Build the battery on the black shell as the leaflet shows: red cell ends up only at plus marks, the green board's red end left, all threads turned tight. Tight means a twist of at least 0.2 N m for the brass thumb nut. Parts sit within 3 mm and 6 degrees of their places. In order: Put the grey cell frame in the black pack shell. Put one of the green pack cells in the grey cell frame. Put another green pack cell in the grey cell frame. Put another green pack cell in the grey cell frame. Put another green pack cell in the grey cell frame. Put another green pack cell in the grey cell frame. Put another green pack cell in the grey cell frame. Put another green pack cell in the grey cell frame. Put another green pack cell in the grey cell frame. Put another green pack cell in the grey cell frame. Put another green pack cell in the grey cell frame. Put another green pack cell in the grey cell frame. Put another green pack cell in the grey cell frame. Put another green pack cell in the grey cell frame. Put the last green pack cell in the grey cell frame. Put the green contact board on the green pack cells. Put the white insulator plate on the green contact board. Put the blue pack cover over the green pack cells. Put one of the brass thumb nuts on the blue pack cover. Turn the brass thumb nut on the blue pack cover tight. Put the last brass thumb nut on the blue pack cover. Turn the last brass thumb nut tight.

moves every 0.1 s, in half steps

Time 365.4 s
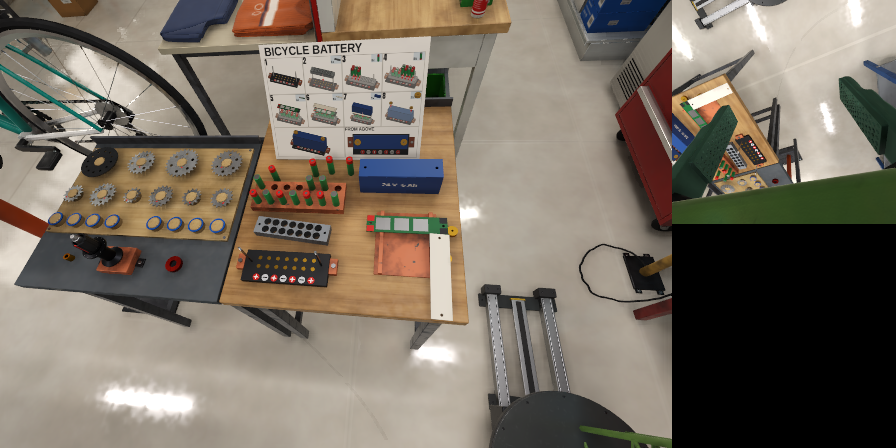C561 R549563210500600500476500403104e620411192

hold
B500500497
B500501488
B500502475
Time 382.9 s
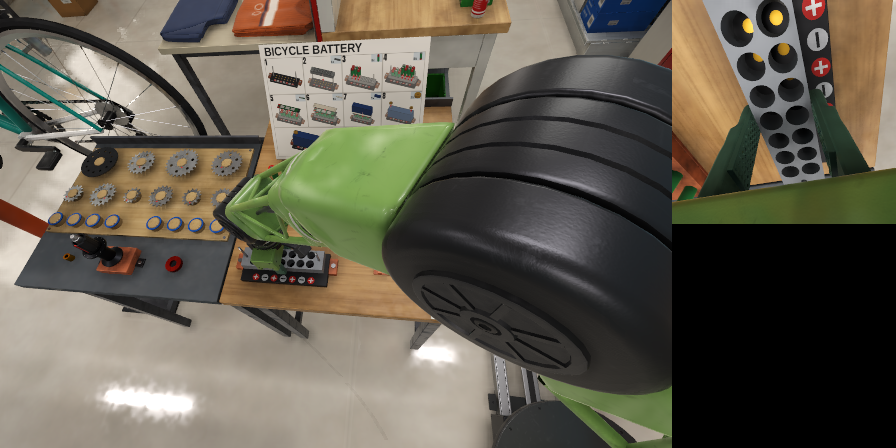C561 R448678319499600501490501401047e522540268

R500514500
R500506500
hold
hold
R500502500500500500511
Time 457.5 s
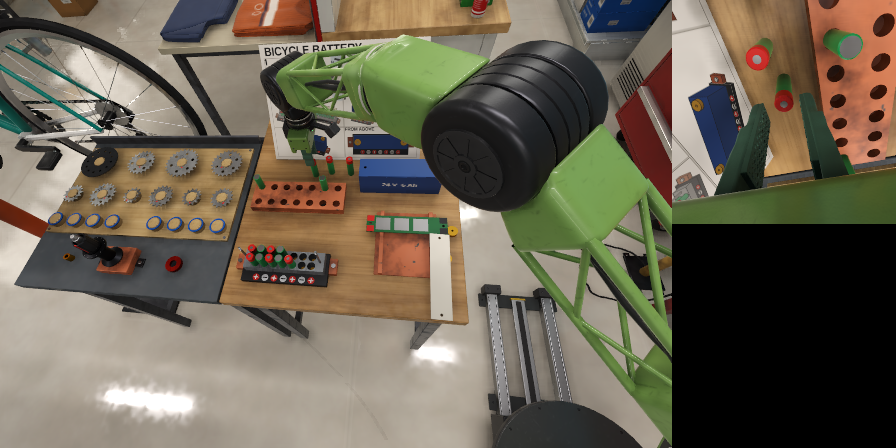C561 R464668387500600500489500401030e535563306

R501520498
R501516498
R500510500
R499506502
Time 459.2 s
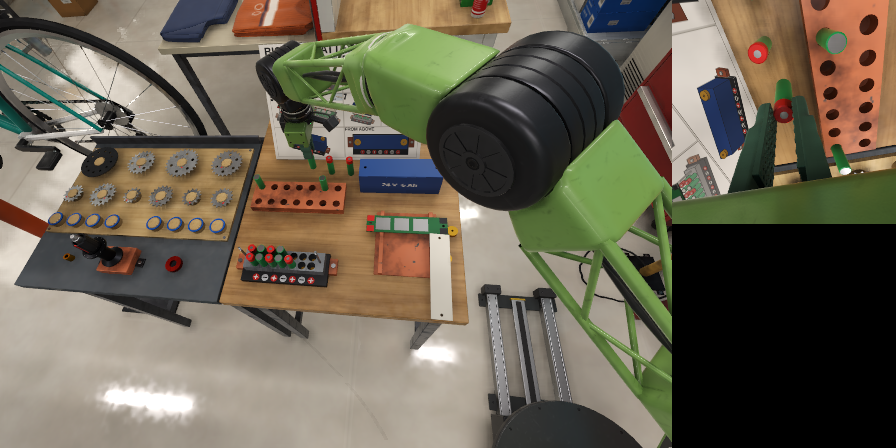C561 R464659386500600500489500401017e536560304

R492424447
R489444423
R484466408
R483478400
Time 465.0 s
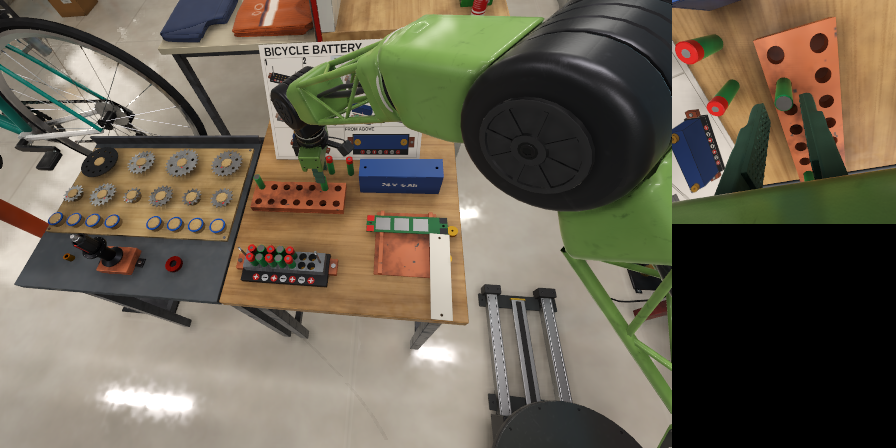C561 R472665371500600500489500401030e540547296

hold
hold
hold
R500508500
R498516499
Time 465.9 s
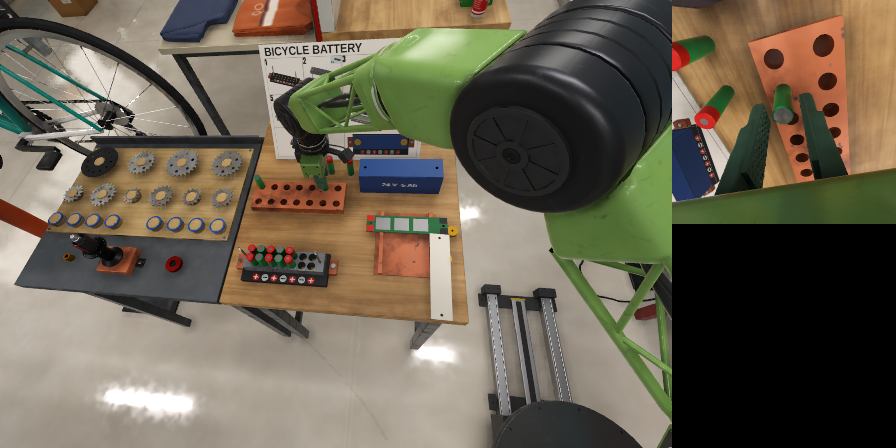C561 R472671371500600500489500401030e538549297

hold
hold
R500498500500500500480
hold
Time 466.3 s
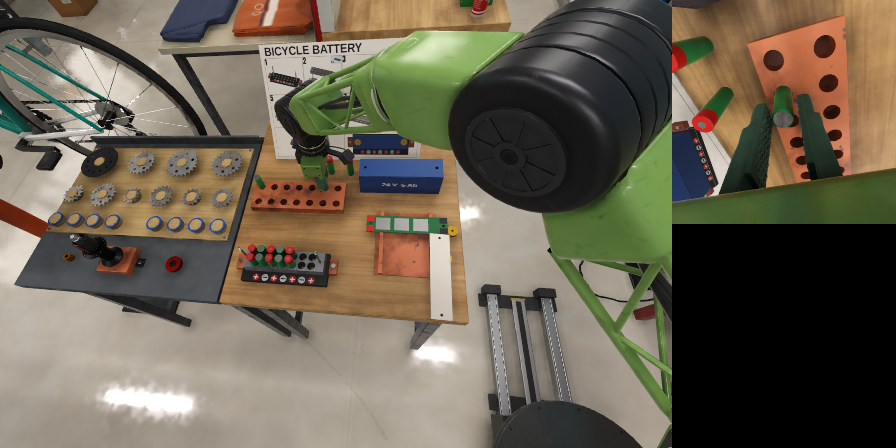C561 R472672371500600500489500401026e538550297

hold
hold
R500498500
R500486500
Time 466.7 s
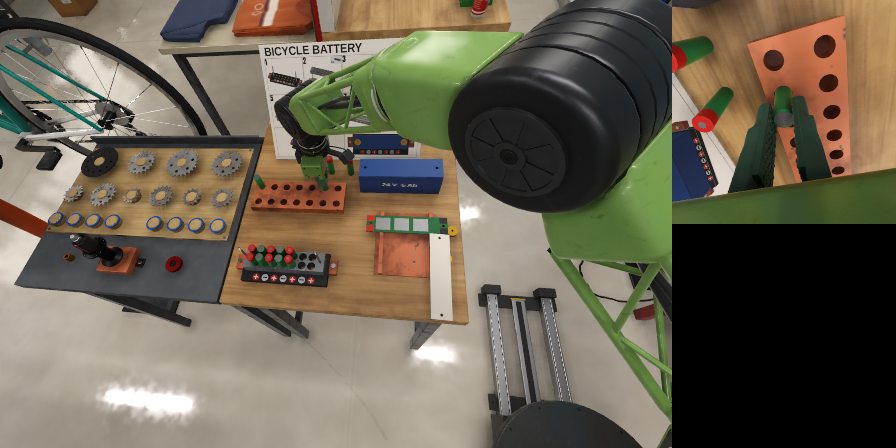C561 R472672371500600500489500401017e538550297

R500470500
R499442494
R496424485
R490432450
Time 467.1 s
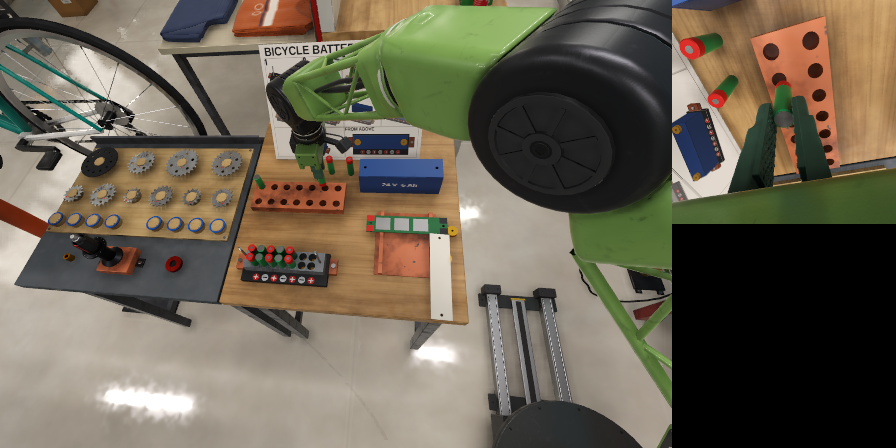C561 R471659369500600500489500401017e540544294

R482456416
R476472395
R477476391
R477480391
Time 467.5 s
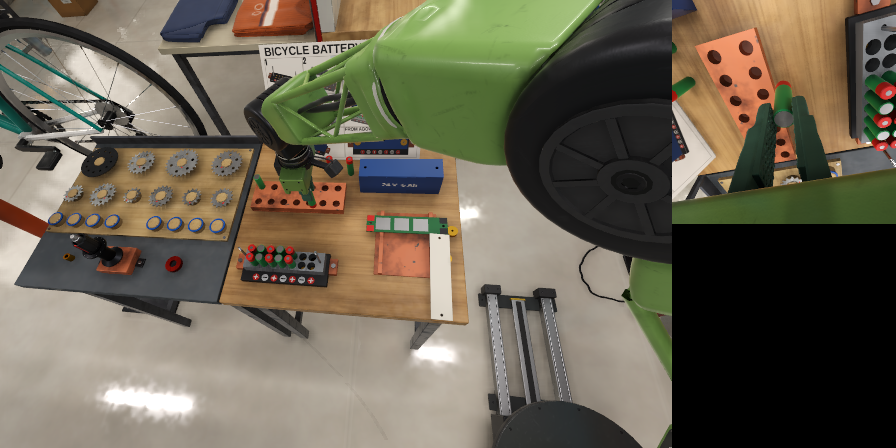C561 R466653347500600501489501401017e540533280

R475480392
R477482391
R477484394
R478502404
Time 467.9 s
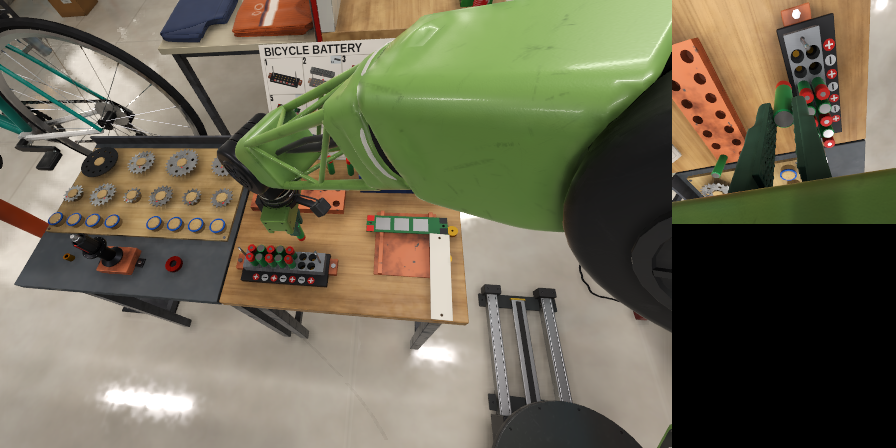C561 R461649323500600501489501401017e538524266

R482526418
R489550452
R497556483500500500500
R500546500
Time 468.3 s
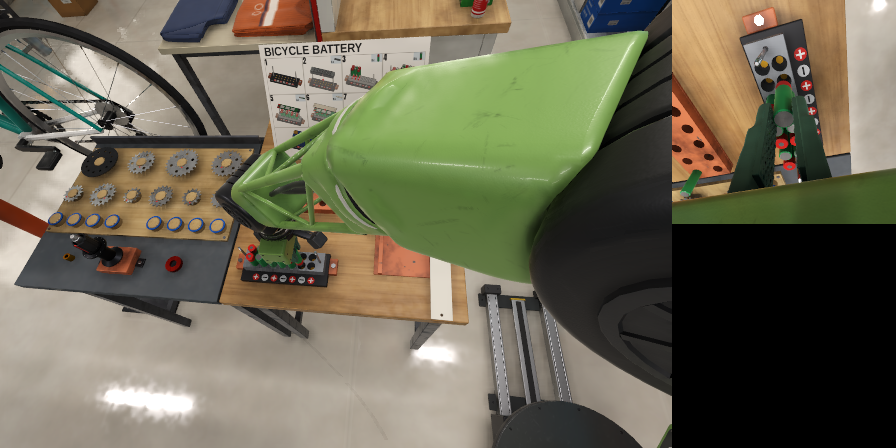C561 R459660315500600500489500401017e534525262

R500528500
R500512500
hold
hold
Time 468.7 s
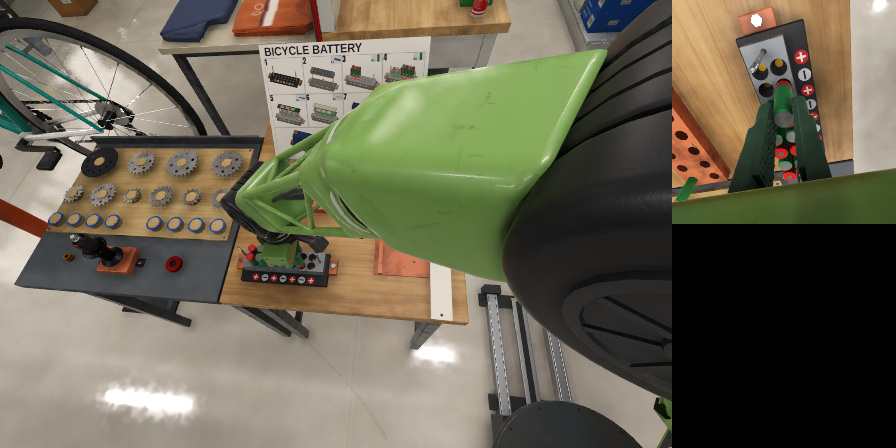C561 R459662315500600500489500401017e533527263

hold
R500502500
R500504500497500501500
R500506500
R500508500
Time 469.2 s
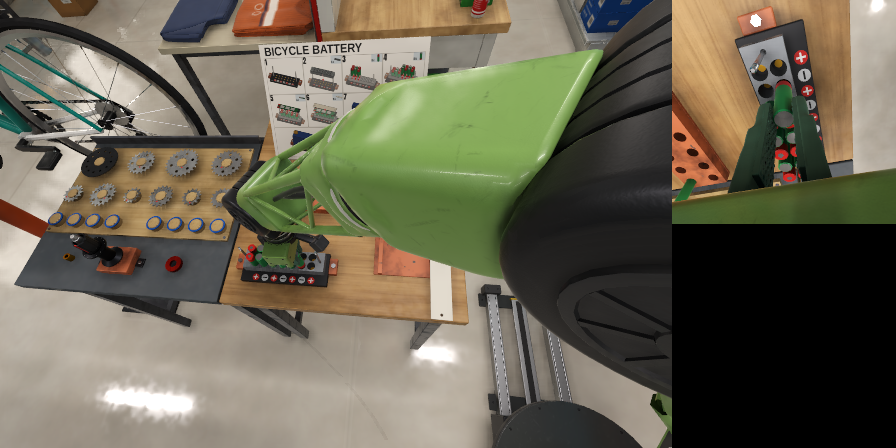C561 R459663315500600499489499401017e533527263

R500510500
R500512500
R500512500
R500512500
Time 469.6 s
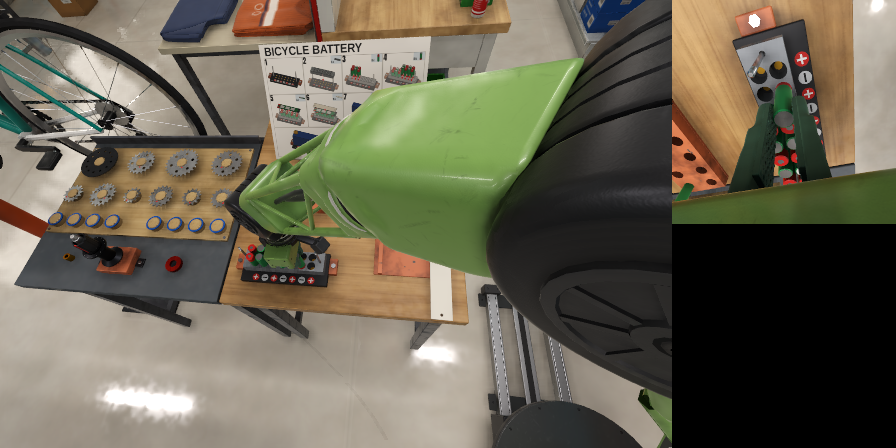C561 R459666315500600499489499401017e532528264

R500512500
R500510500
R500510500
R500510500
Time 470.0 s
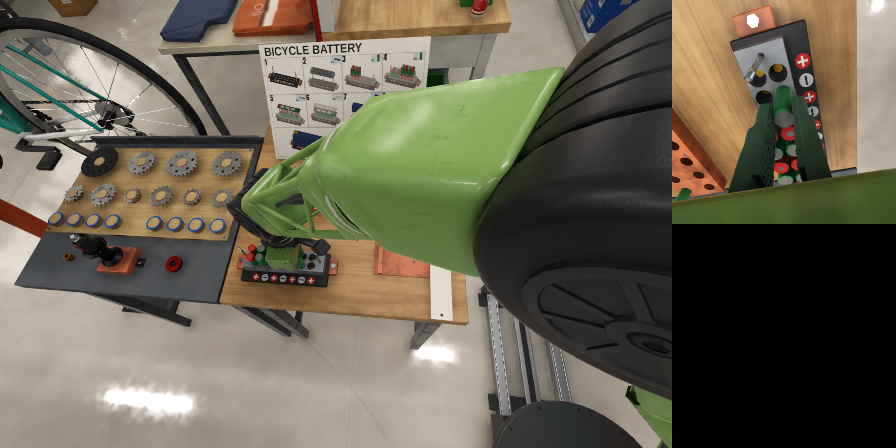C561 R459668315500600499489499401017e531529265

R500512500
R500510500
hold
hold
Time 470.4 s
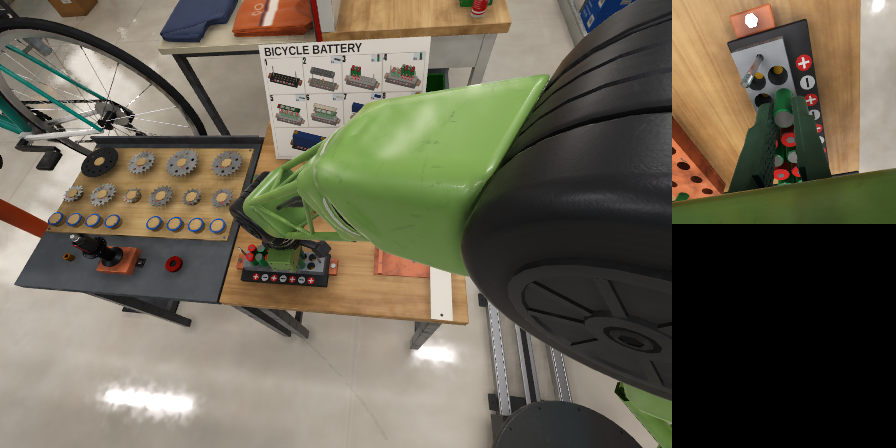C561 R459670315500600499489499401017e530530265

hold
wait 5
R500500500500500500510
R501500498500500500509
hold
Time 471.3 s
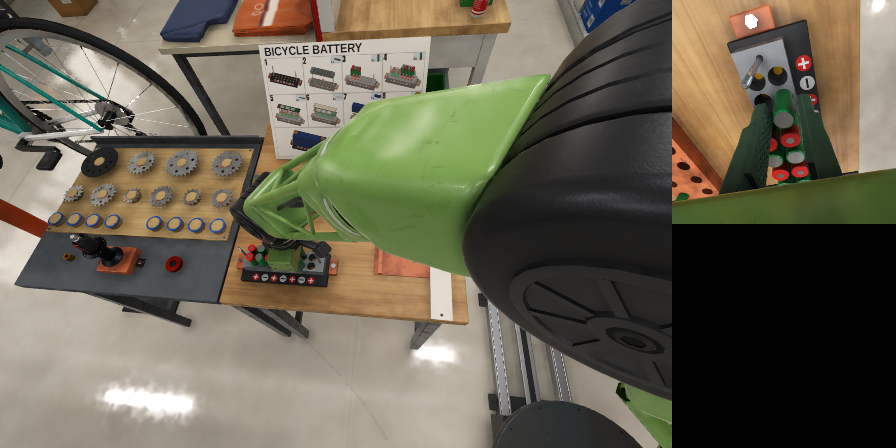C561 R459670315500600499489499401026e530530265

R500500500
R499494502
R500482500
R499460502
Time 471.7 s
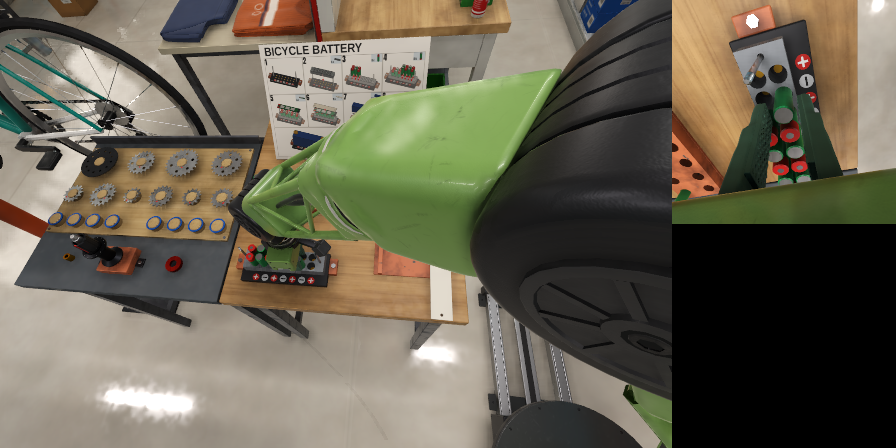C561 R459667315500600499489499401026e531529265

R496434507
R487434527500500500504
R469462561
R453496589
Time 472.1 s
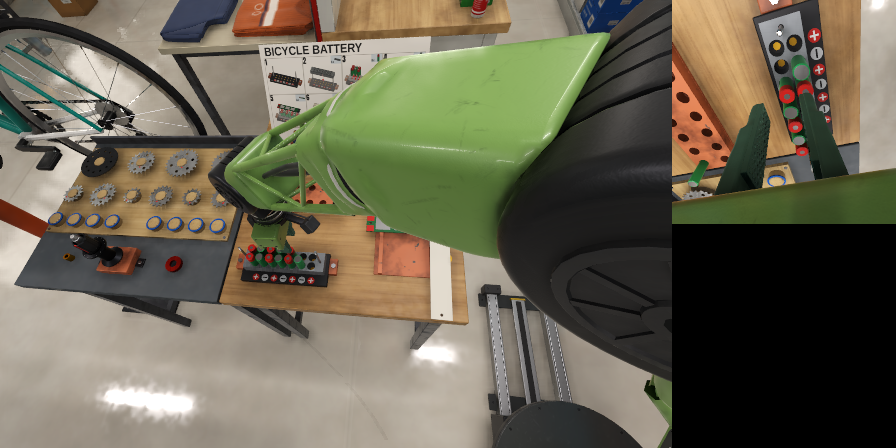C561 R455656324500600499489499401030e533528265

R449514598
R450518601
R448520600
R448520600502500501500
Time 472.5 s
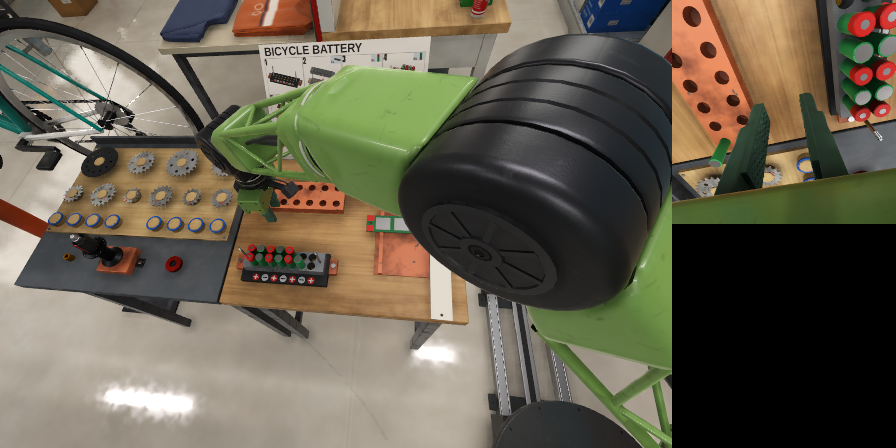C561 R444660345500600499489499401030e526544278

R448518600
R449520598
R450520597
R455518590
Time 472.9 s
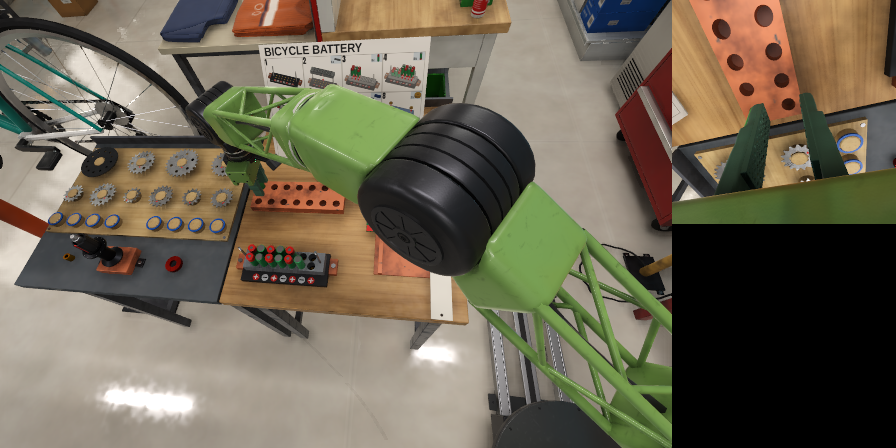C561 R434662363500600499489499401030e518566291

R460516574
R471512555
R482508534
R491506518
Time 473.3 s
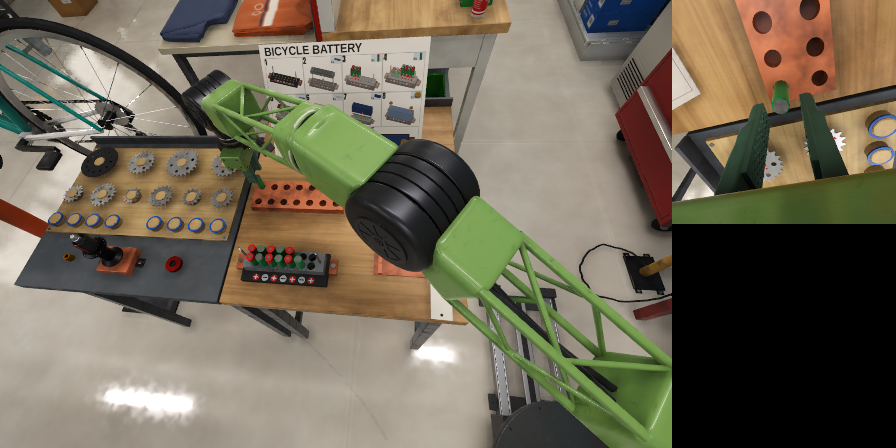C561 R428665376500600499489499401030e513586299

R494502508
R498502506
hold
R500500500
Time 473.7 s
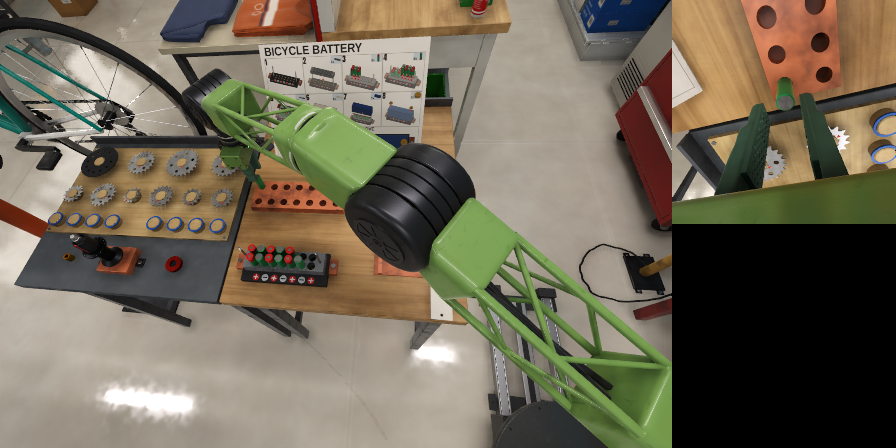C561 R427665377500600500489500401030e513588300

hold
hold
R500506500
R498514499
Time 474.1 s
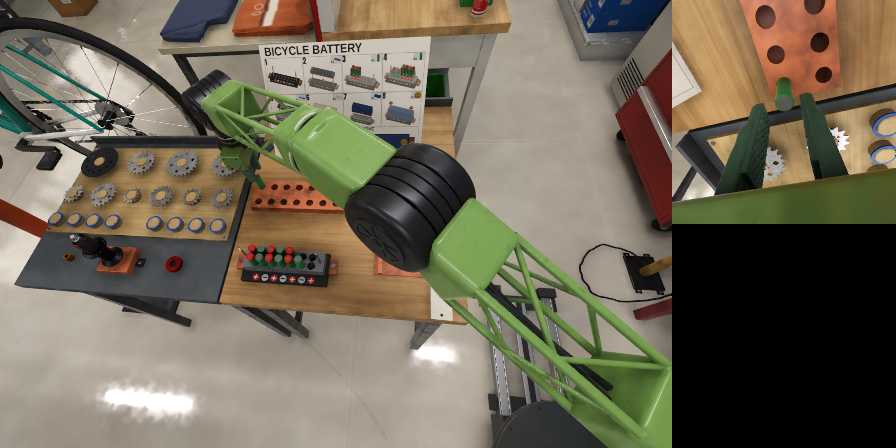C561 R427665376500600500489500401030e513588300

R498520499
R501520498
R500516500
R500512500
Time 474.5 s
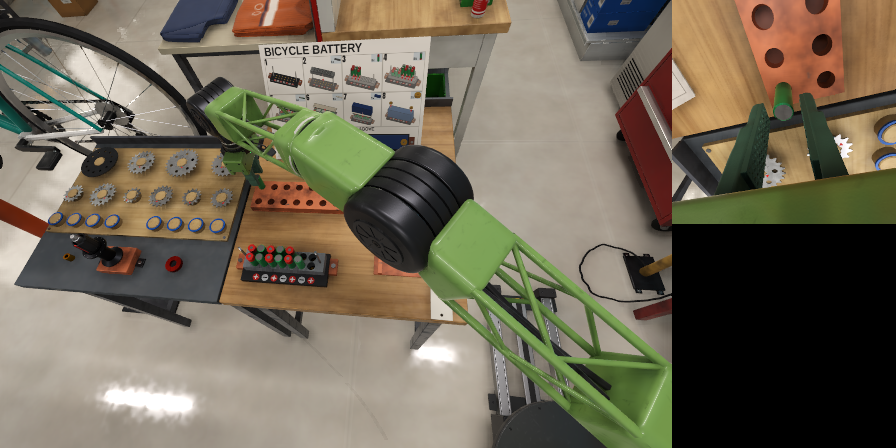C561 R427670376500600500489500401030e512589300

hold
hold
hold
R500500500501500498480
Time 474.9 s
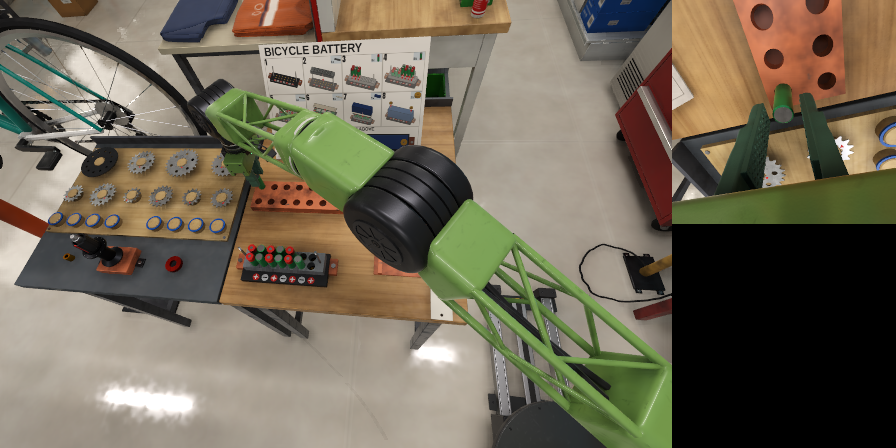C561 R427670376500600500489500401030e512589300

R500500500
hold
hold
hold
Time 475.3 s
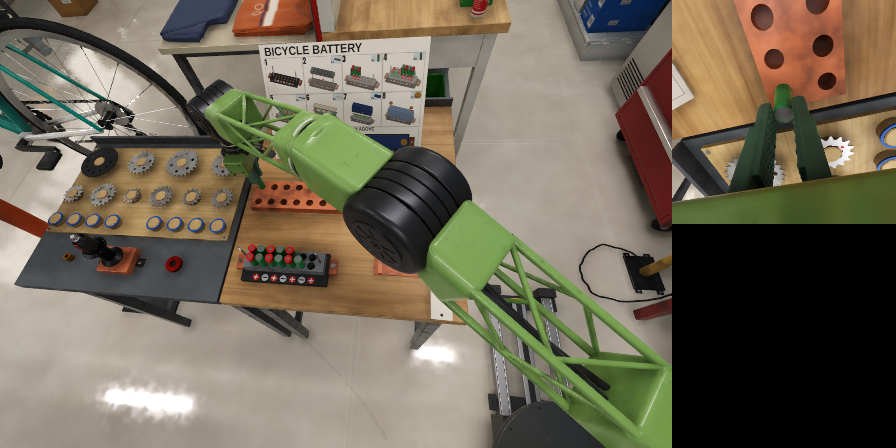C561 R427670376500600500489500401017e512590300

hold
R500492500
R500480500
R500456500
R500428500
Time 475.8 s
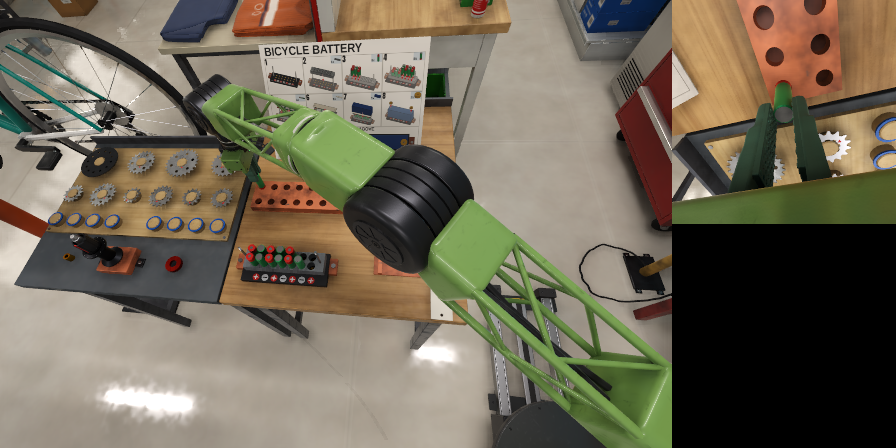C561 R427666376500600500489500401017e513588300

R508418488
R520430466
R530446448
R538466432
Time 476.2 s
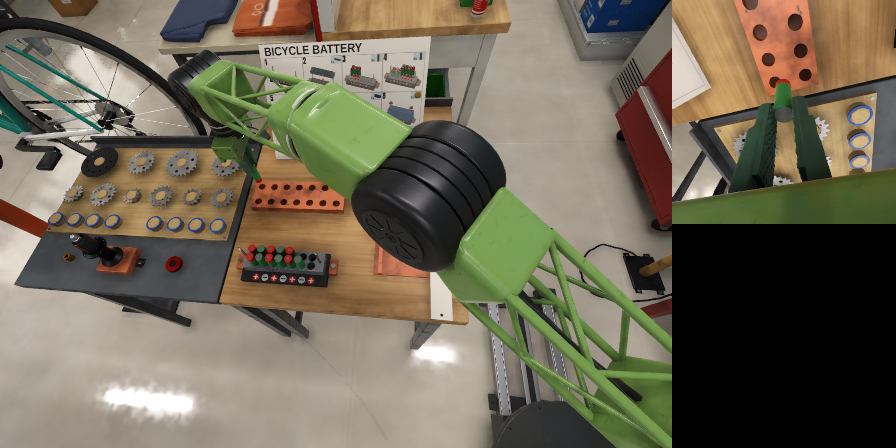C561 R431651370500600500489500401017e517572294

R545486422
R552490412
R555488407
R557490403
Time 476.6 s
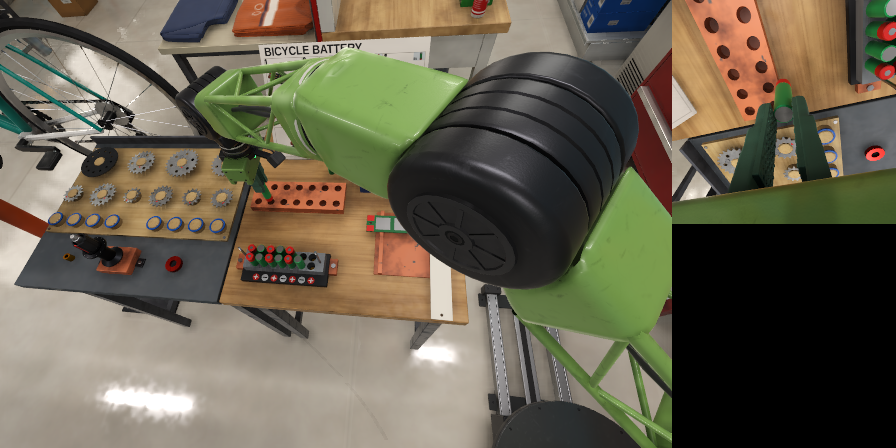C561 R440649354500600501489501401017e525547281

R557490403
R557490403
R556492405
R550508413
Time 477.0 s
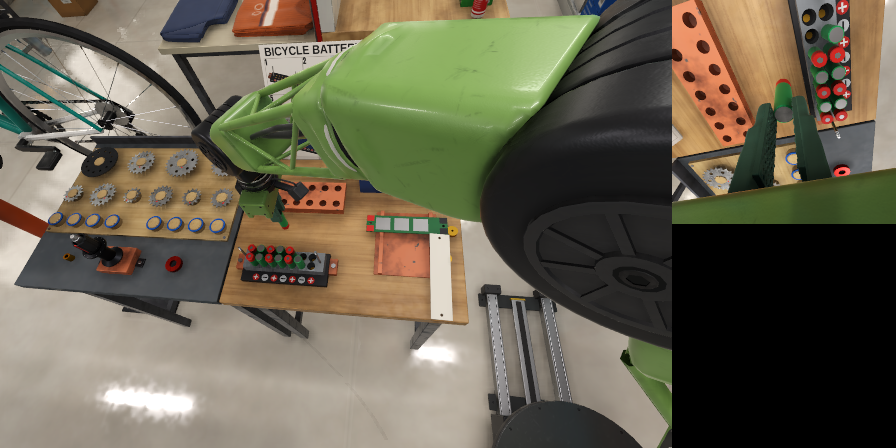C561 R454647331500600501489501401017e534529268

R543528425
R525550454
R511560483
R503552499
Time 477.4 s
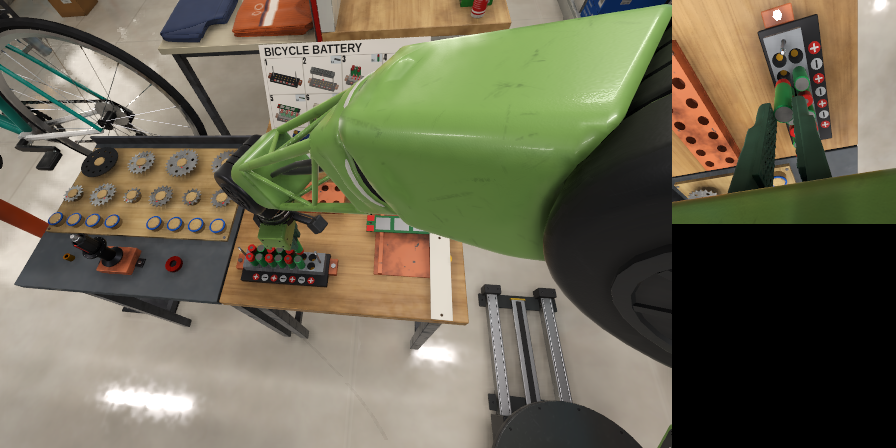C561 R460656320500600500489500401017e535525264

R500530500499500502500
R500510500
R499508502
hold
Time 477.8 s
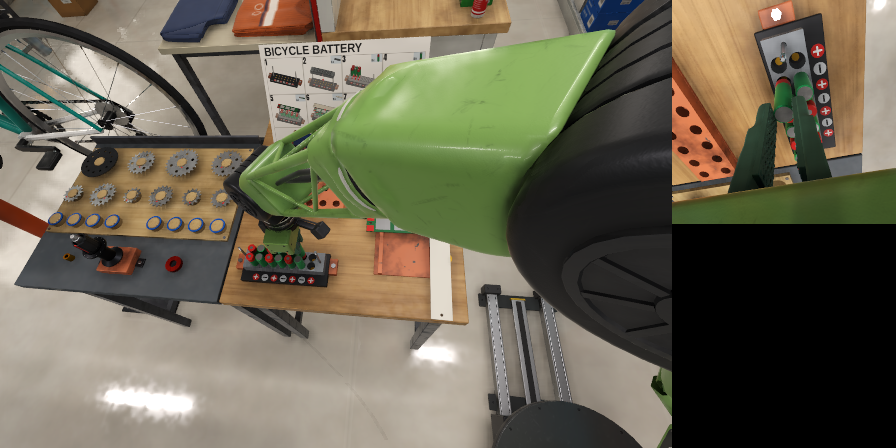C561 R460661320499600500489500401017e534527266

hold
hold
R500502500498500499500
R500504500
R500508500497500501500
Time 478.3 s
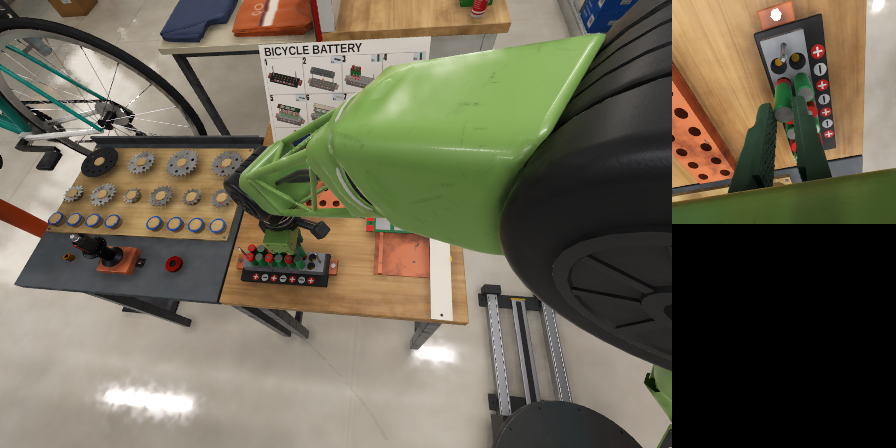C561 R460661320500600499489499401017e534528266

R500508500
R500510500
R500512500
R500512500
